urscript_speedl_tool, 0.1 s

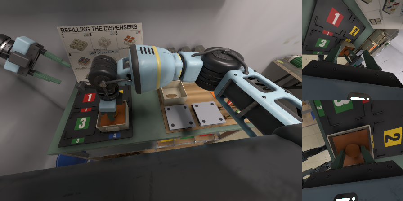R -167 383 209, -20 98 -3, -13 1 99, 50. L -349 260 314, 64 77 9, 64 -59 50, 69. Base. Head -8 55. Camera 1302, 0 82 57, 100 0 0

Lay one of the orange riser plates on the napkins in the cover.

speedl(in_tool([0.000, 0.000, 0.000, 0.00, 0.00, 0.00]), a=5) # right
rq_move(125) # right
speedl(in_tool([0.000, 0.000, 0.000, 0.00, 0.00, 0.00]), a=5) # left
rq_move(94) # left
set_base([0.000, 0.000, 0.00])
set_head([0.00, 0.00])
